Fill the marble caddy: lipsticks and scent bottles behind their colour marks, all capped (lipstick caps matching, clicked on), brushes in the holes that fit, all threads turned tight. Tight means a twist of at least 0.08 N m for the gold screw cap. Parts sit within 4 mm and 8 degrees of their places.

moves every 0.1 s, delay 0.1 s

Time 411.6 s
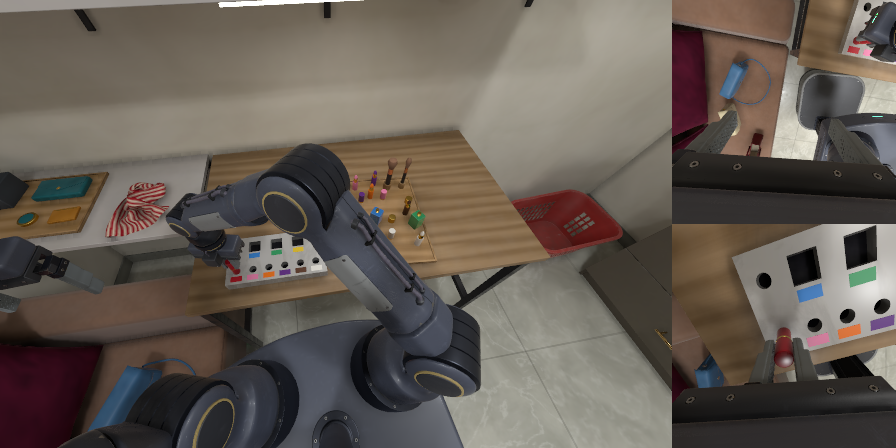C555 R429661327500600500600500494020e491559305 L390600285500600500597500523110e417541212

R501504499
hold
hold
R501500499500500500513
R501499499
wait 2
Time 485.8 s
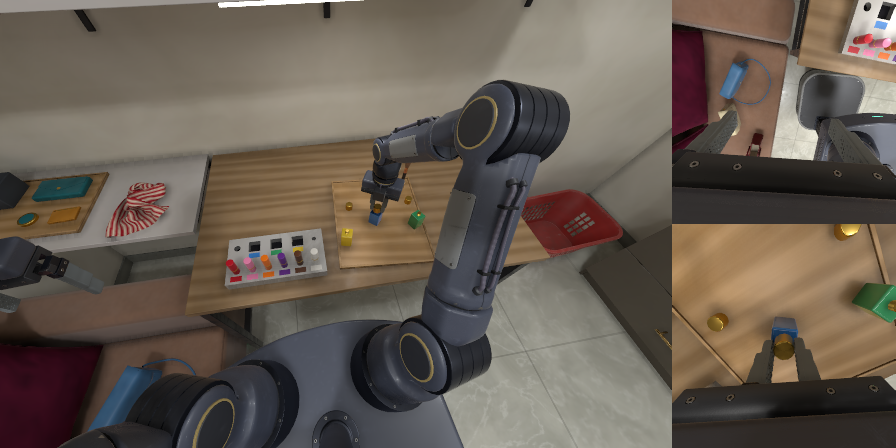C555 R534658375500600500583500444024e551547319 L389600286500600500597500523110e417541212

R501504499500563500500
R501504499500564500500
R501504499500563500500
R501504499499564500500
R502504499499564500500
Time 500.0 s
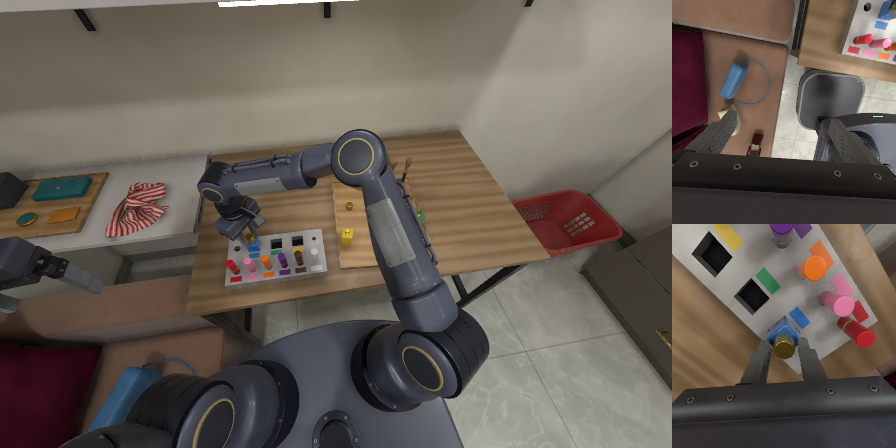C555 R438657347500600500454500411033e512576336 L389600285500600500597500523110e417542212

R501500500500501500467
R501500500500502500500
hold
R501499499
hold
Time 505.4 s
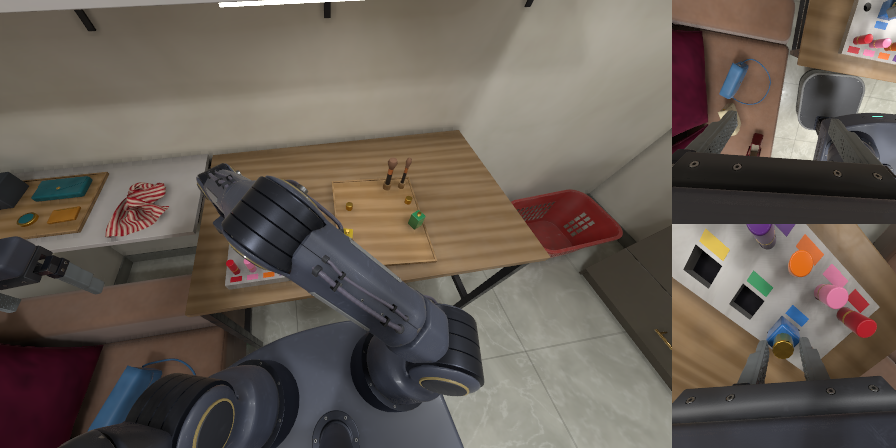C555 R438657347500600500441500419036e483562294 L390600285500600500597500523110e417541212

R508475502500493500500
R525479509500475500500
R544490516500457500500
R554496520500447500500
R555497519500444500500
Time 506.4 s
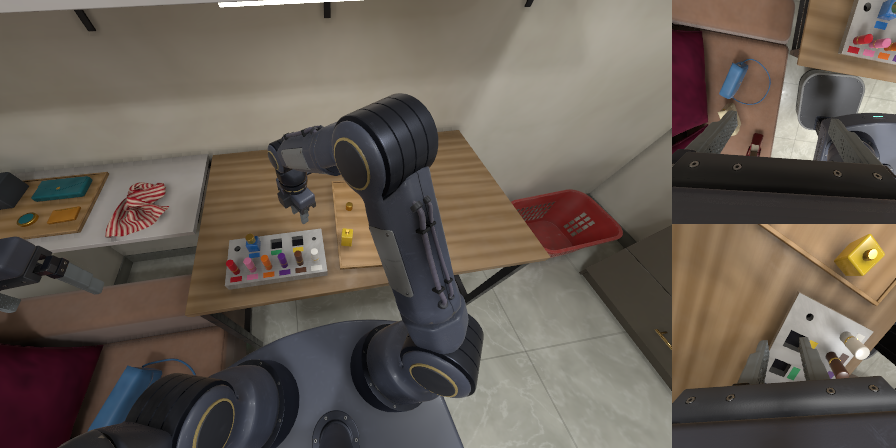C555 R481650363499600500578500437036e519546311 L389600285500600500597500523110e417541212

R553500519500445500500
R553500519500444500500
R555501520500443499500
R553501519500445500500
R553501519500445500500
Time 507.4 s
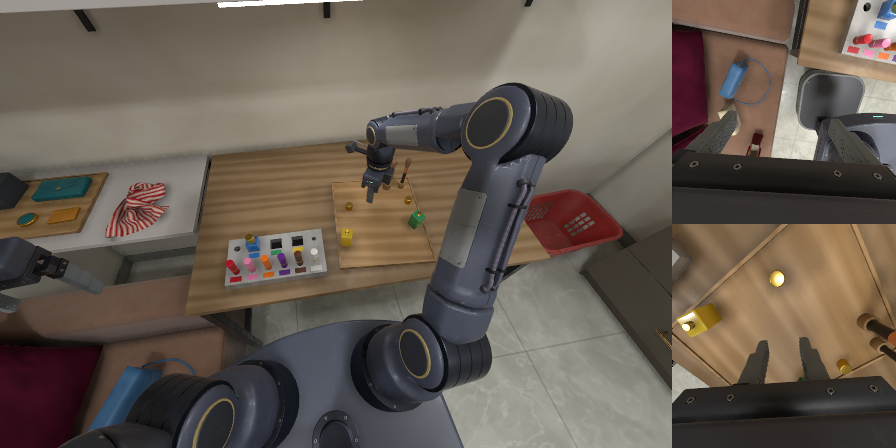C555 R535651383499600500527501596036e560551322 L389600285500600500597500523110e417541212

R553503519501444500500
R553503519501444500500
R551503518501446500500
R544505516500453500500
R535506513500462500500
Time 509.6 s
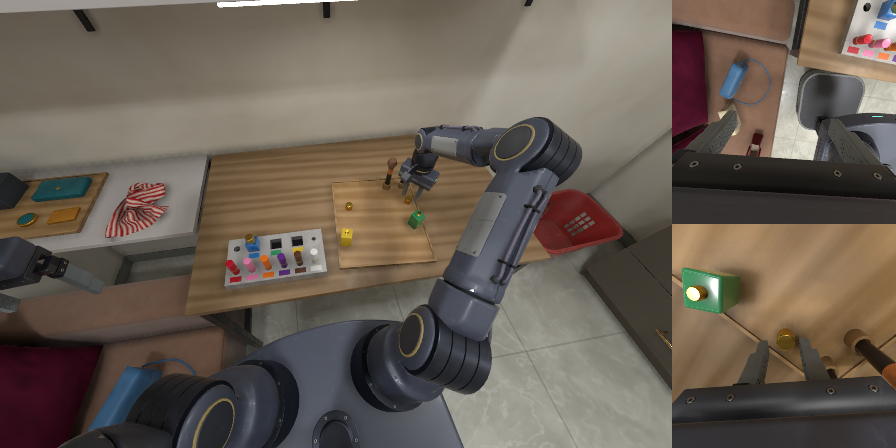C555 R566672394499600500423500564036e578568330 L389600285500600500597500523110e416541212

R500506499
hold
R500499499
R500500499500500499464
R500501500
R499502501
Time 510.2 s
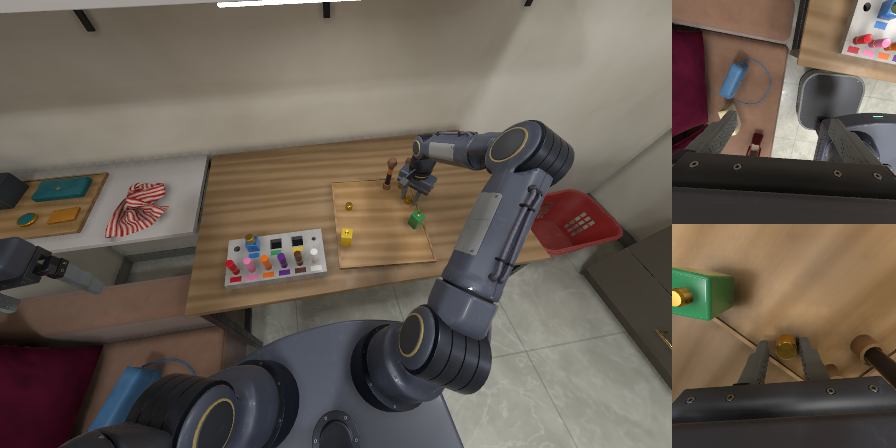C555 R566673394500600500423500564036e578569331 L389600285500600500597500523110e417541212

hold
R500500500
hold
hold
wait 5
R500497499500499500500
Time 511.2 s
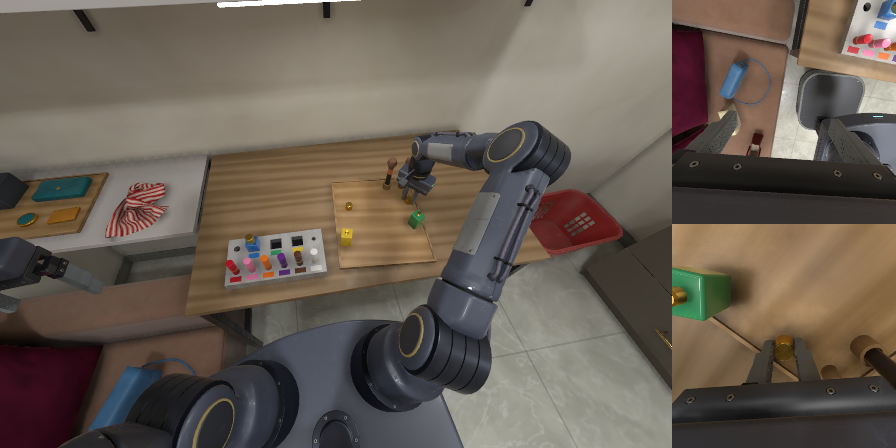C555 R566673395500600500423500564024e578570331 L389600285500600500597500523110e417541212

R500487496500495500500
R500476490500489500500
R502468479500481500500
R502466468500473501500
R503468460500469501500
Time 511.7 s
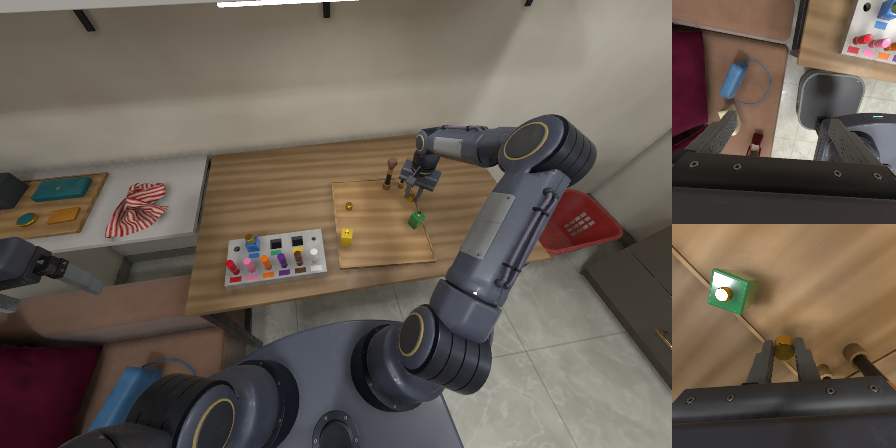C555 R566661387500600500409500542024e581561322 L389600285500600500597500523110e417541212

R503472457500468500500
R503481461499472500500
R502490468499478500500
R501497482499488500500
R501499493
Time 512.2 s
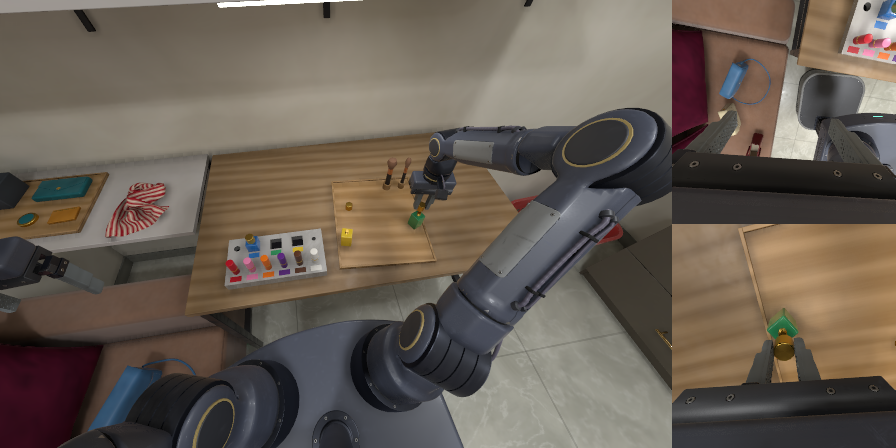C555 R567653370500600500400500501024e583551308 L389600286500600500597500523110e416541212

R500500499
hold
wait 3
R501499499
hold
hold
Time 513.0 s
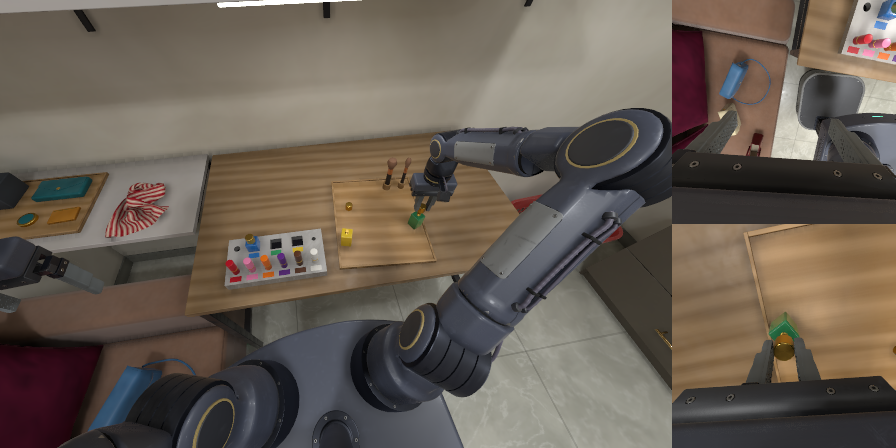C555 R567653370500600499400500500024e583551308 L389600285500600500597500523110e416541212

hold
R500506499
R500512499
R500512499
R500508499
R500505499
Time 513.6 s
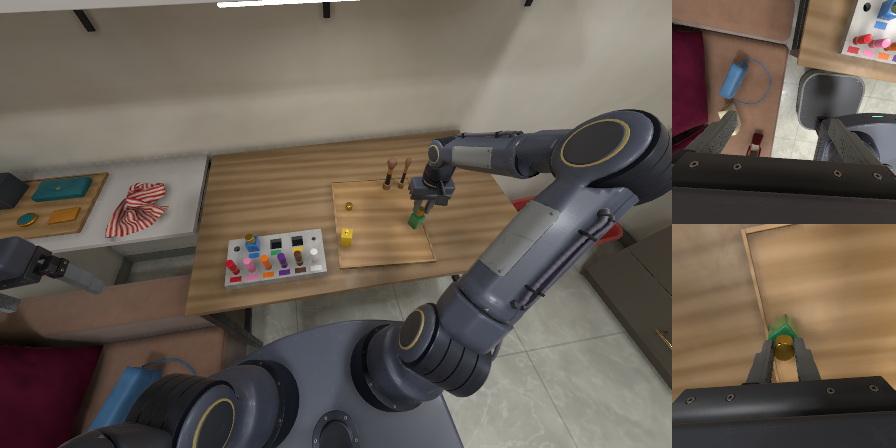C555 R567658370500600499400500500024e584552310 L389600285500600500597500523110e416541212

R500504499501503500500
R500504499500517500500
R500504499500534500500
R501504499500550500500
R501504499500558500500
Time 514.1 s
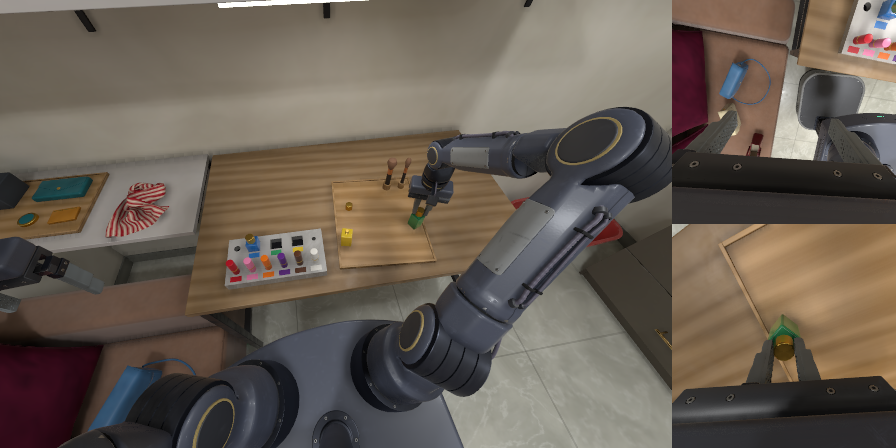C555 R567658370500600500409500541024e582551310 L389600286500600500597500523110e417541212

R501504499500563500500
R501504499500563500500
R501504499500562500500
R501504499500563500500
R501504498500564500500
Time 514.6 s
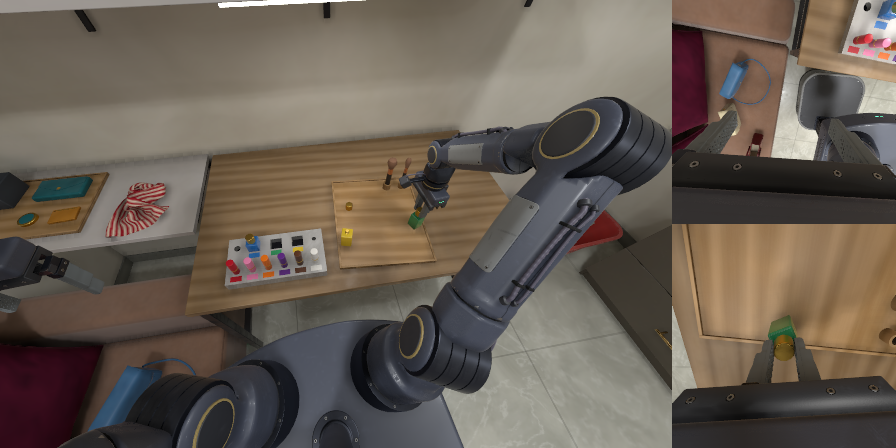C555 R567658371500600500495500600024e576549312 L389600286500600500597500523110e417541212

R501504498500563500500
R501504498499562500500
R501504498499563500500
R501504498500563500500
R501504498500563500500
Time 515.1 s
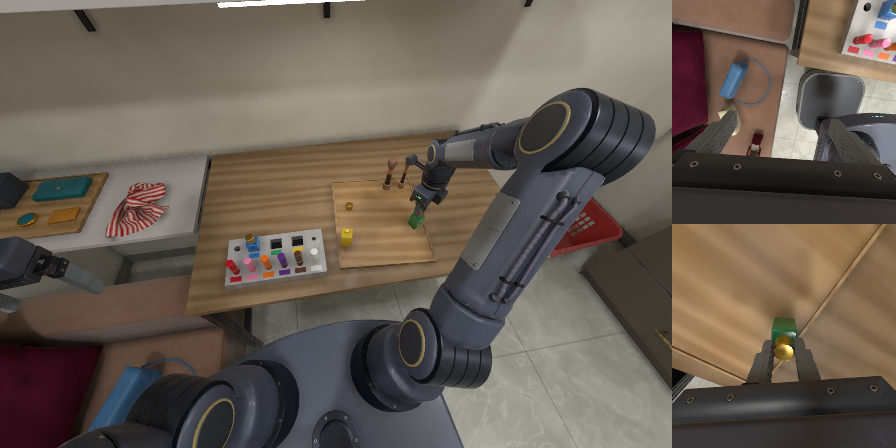C555 R567658371500600500587499549024e569547313 L389600285500600500597500523110e417541212

R501504498499564500500
R501504498499564500500
R500504497500563500500
R500504497500564500500
R500504498500564500500
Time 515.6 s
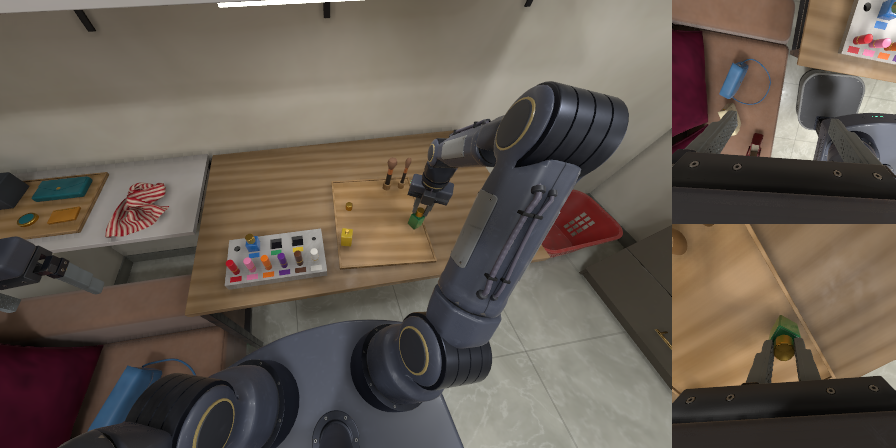C555 R567658371501600501582500443024e561545314 L389600285500600500597500523110e417541212

R500504498499563501500
R500504498500564501500
R500503498500563500500
R500503498500564500500
R500503498500563500500
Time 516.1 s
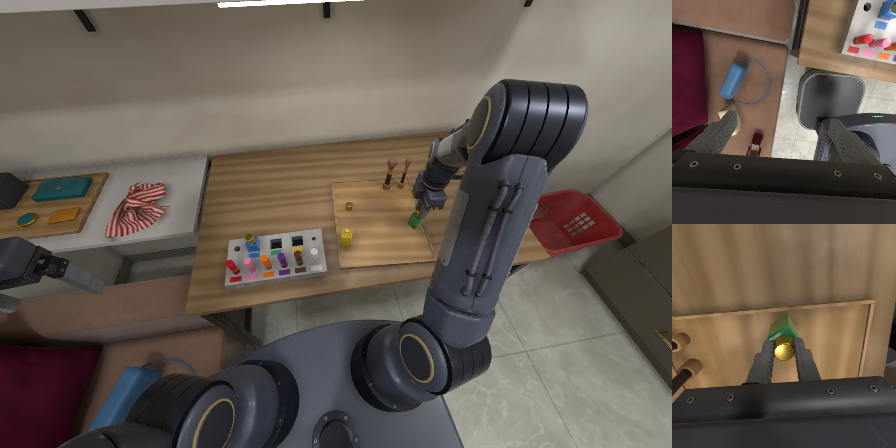C555 R568658370500600500475500403024e552545316 L389600285500600500597500523110e417541212

R500503498500564500500
R500503499499564500500e479505508
R500503499500564500500
R500503499500562500500
R500503499500555500500
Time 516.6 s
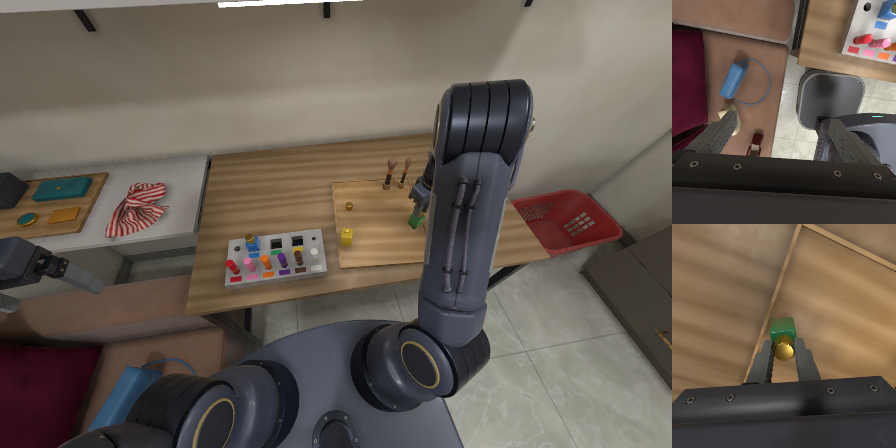C555 R568658370500600500402500479024e541547319 L389600285500600500597500523110e417541212

R500503499500546500500
R500503499500528500500
R500503499500511500500
hold
hold
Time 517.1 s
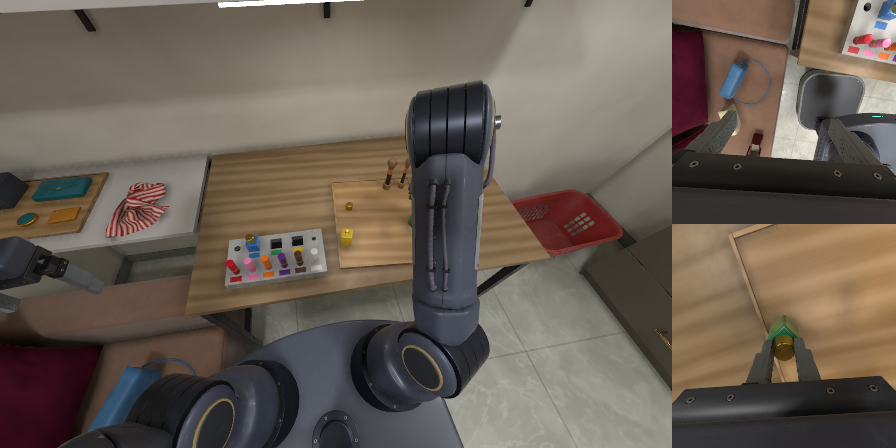C555 R567658370500600500401500512024e536548321 L389600285500600500597500523110e417541212

R500493499500496500500
R499483498500489500500
R495473498500471500500
R490470496500456501500
R483471496500446501500
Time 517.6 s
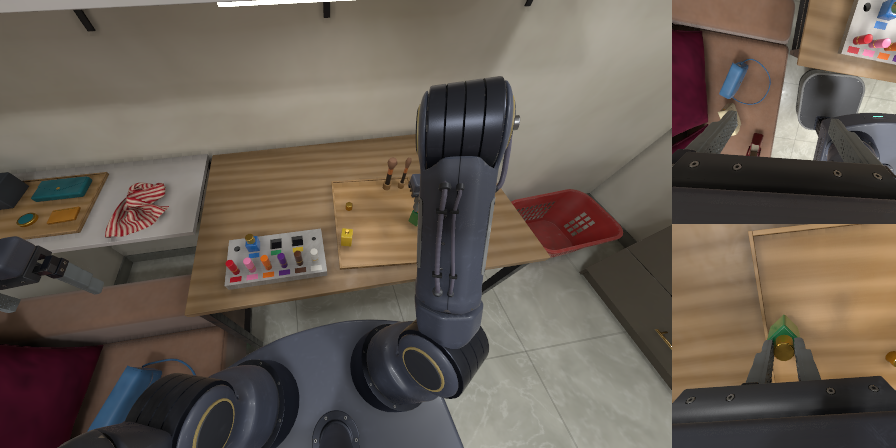C555 R565649369500600500403500475024e539543313 L389599285500600500597500523110e417541212

R479475495500445500500
R474479495500444500500
R472482494500445500500
R471485494500446500500
R470487493500445500500
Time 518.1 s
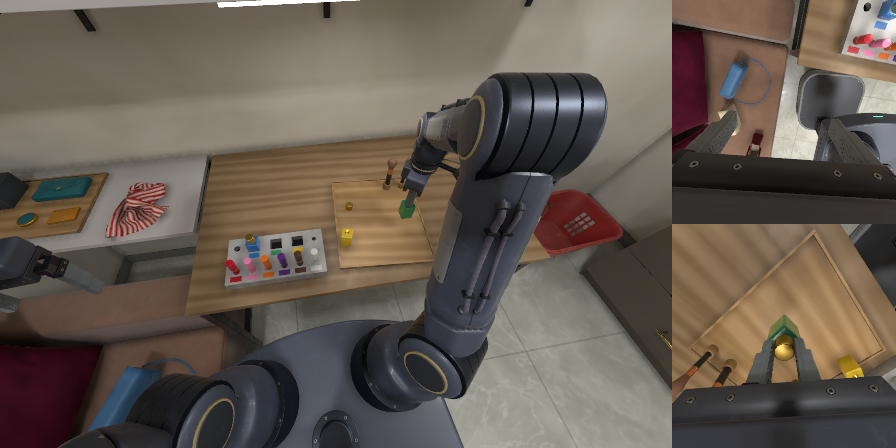C555 R552639367500600500468500405024e546537302 L389600285500600500597500523110e417541212

R470489493499446500500
R470490493500446501500
R469491493500445501500
R468492493500444501500
R468494493500445500500
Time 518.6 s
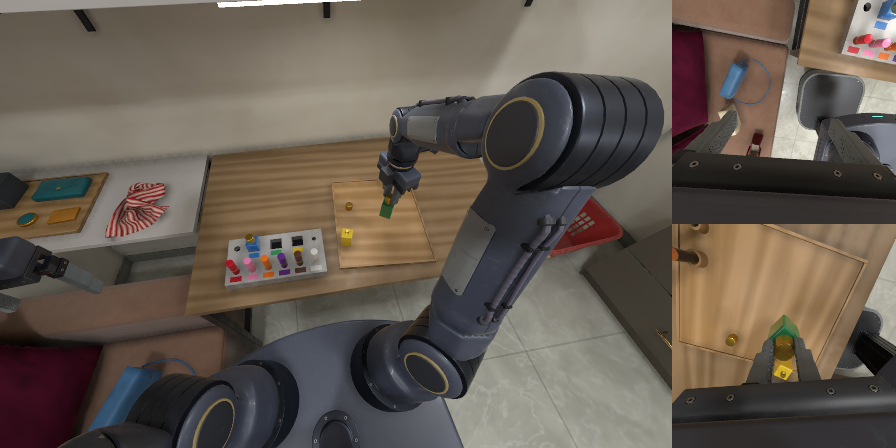C555 R536634364500600500562500421024e550535299 L389600285500600500597500523110e417541212

R469495493500446500500
R469496493500446500500
R468496493500446500500
R468497493500445500500
R468498493499445500500
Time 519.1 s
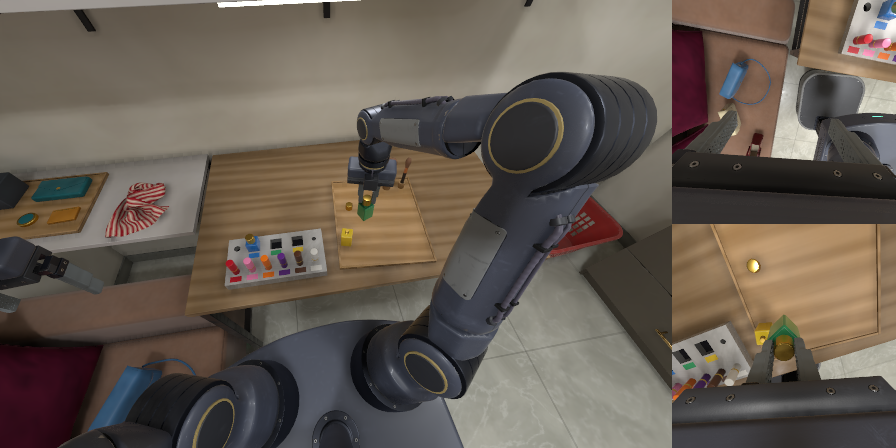C555 R519632361500600500600500507024e549536300 L389600285500600500597500523110e417541212

R468498493500444500500
R467499493500445501500
R468499493500446501500
R469500493500446501500
R469501493500445500500
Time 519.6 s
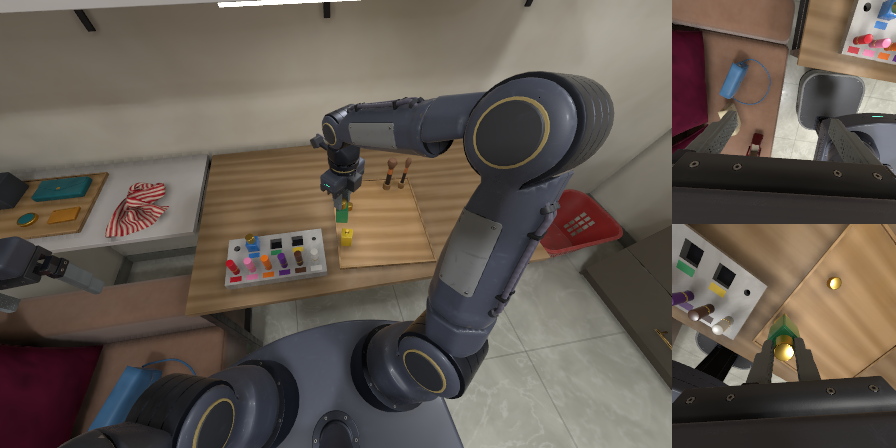C555 R502632358500600500549500587024e547538305 L389600285500600500597500523110e417541212

R468502492500445500500
R468502493500445500500
R468502493500445501500
R468503493500444501500
R469504493500445501500
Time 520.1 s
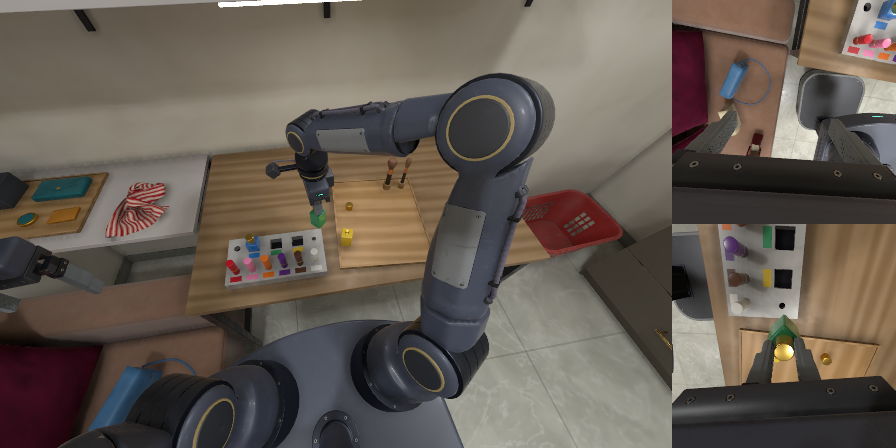C555 R485634355500600499454501589024e542542313 L389600285500600500597500523110e417541212

R469505493500446500500
R470506493501446500500
R469508493501445501500
R469509493500444501500e483515516
R471511493500445500500
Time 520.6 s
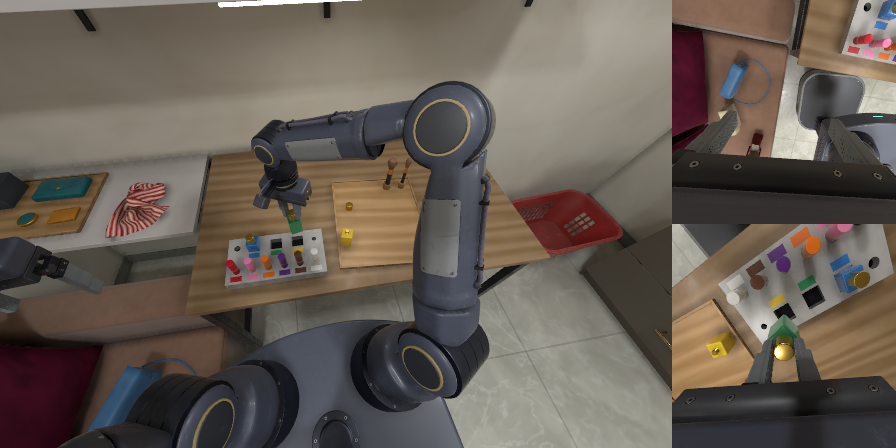C555 R468638352500600500401500510024e534549321 L389600285500600500597500523110e417541212

R472512493500445500500
R474516494500446501500
R476519495500446501500
R484520496500454501500
R492517497500464500500
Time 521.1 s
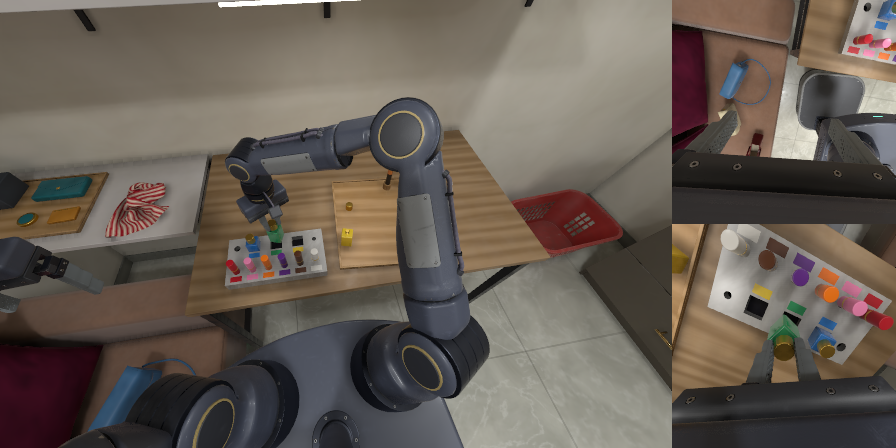C555 R455647349500600500433500426024e526560330 L389600285500600500597500523110e417541212

R497511499500478500500
hold
R501499499
hold
hold
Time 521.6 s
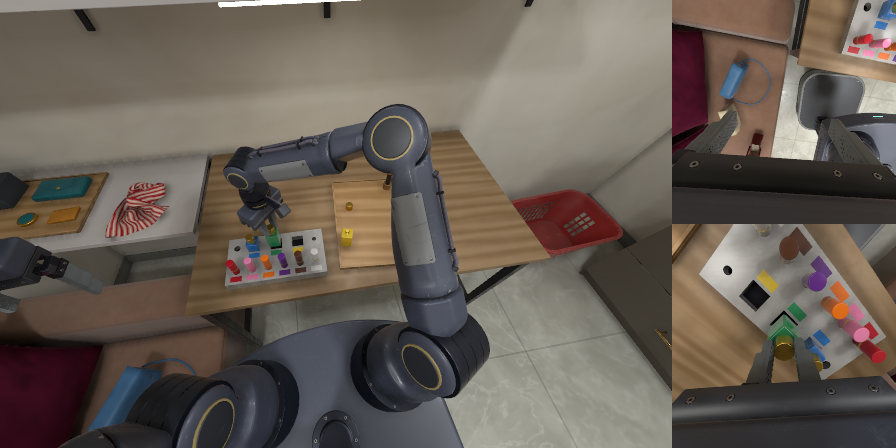C555 R454650349500600500448500414024e525562332 L389600285500600500597500523110e417542212

R501502500
R501506500
R501508500
R501508499
R501509499
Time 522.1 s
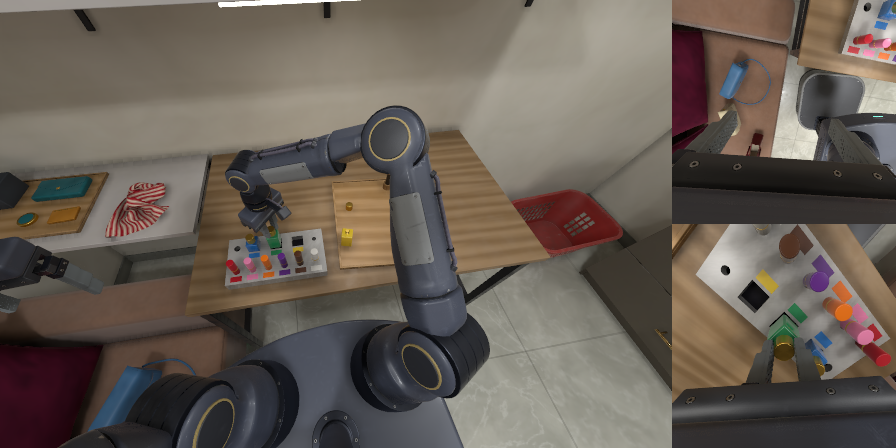C555 R454653349501600500448500415024e524563333 L389600285500600500597500523110e417541212

R500510499
R500509500
R501507499500500501500
R501505499
hold
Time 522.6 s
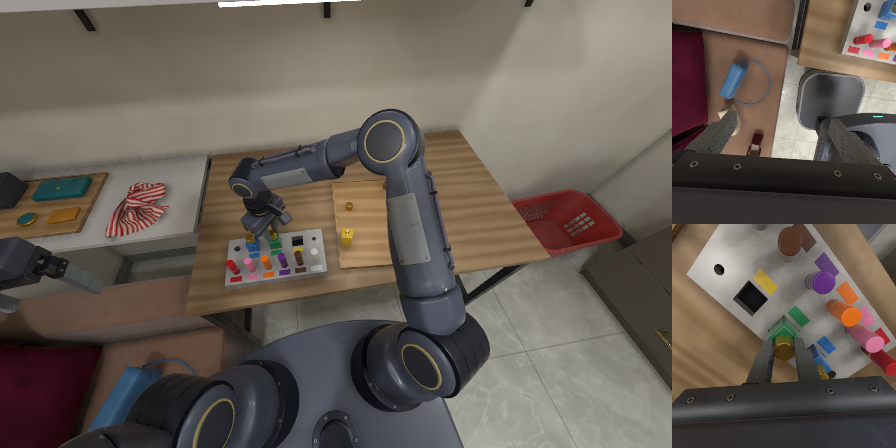C555 R454657349500600500448500415024e523565334 L389600285500600500597500523110e417541212

hold
R501500500500517500500
R501500500500535500500
R501500499500550500500
R501500499500557500500
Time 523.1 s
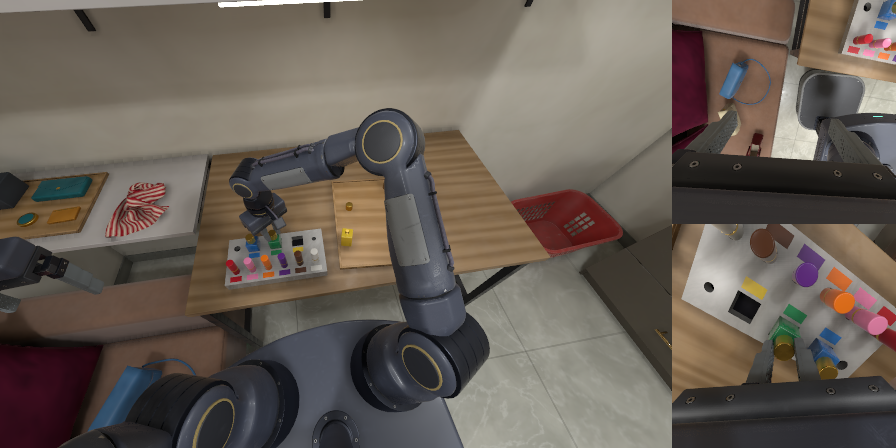C555 R454657349500600500412500452024e522563332 L389600285500600500597500523110e417541212

R501500499500561500500
R500500499500560500500
R501500499500560500500
R501500500500561500500
R501500500500562500500
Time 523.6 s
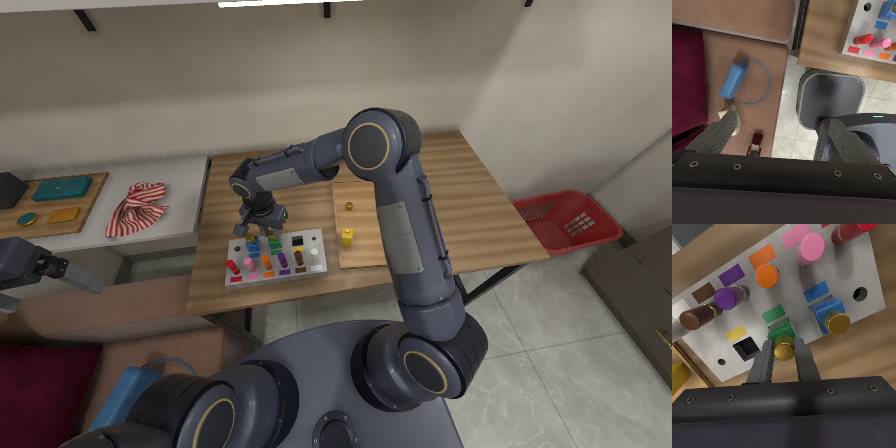C555 R454657349500600500411500545024e517558325 L389600285500600500597500523110e417541212

R501500500500562500500
R501500500500560500500
R501500500500560500500
R501500499500560499500e483494482
R501500499500560499500
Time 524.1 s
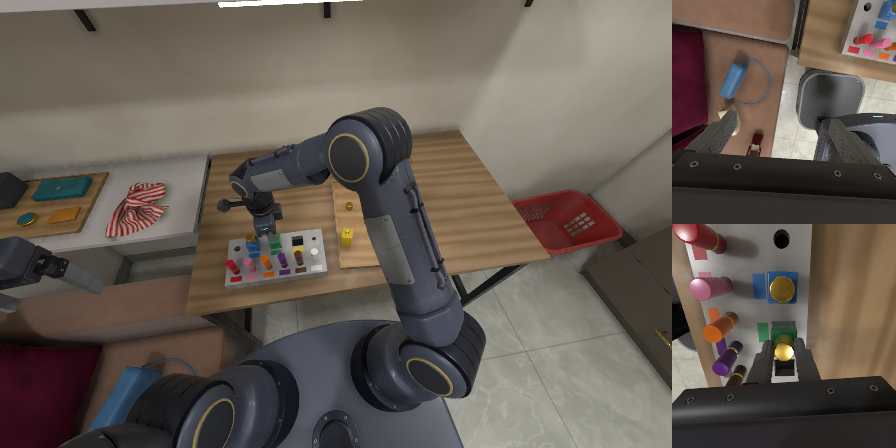C555 R454658349500600499500501600024e510554317 L389600285500600500597500523110e417541212

R501500499501561500500
R501500499500560500500
R501500499500561500500
R501500499500560500500
R501500499500562500500
